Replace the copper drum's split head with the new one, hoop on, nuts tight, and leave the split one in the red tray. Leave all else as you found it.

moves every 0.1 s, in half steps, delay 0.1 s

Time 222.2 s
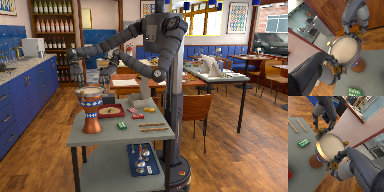C517 R393591605500600500549500413022t515528624i524564625m507565625r490542558l479541552e422537689 L437590598500600499572500569020t515470624i524435625m506435625r490457556l478458551e526569581

Rr500501499l500501499 L501500499501608499500t501487497e544462403
Rr500501498 L500500500501612501500t501485495i499506498m500508497
Rt500509498m500497499r500501498 L500500500501612501500t502483495i498507498m500509497
Rt500508498i499497499l500500499 L500500500501612499500
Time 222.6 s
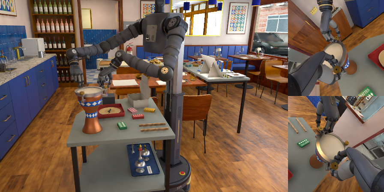C517 R393591605500600500549500413021t515528624i524564625m507564625r490543557l478542552e422537689 L437591597500600499600500496020t515470624i524436624m506435625r490457556l478458551e532559561

Rt500507498m500498499 L499502499501610499500
Rt500506499m500498500r500499500l500500501 L497502500503608500500
Rr500499501 L499500501501608501500e444466495
Rt500508498i500496499m500497499 L499502501500608500500t500486496i499506499m500507498
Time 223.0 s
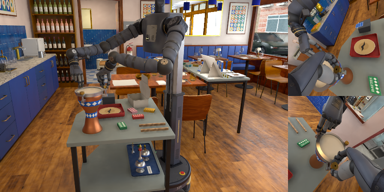C517 R393591605500600500549500413021t515528624i523564625m507565625r490543557l478542552e422537689 L437591597500600499566500425020t516470624i523436624m506436625r490457556l478458551e524549554

Ri500497499l501500500 L499502501501590499500t500494498i500502499m500503499
Rt500507498m500498499 L499500501501562499500t500501500i500499500m500499500
L500500503500512500500t500502500i500498500m500498500
Rt500507498i499496499m500497499 L500502503499464499500t499502500i500497500m500497500
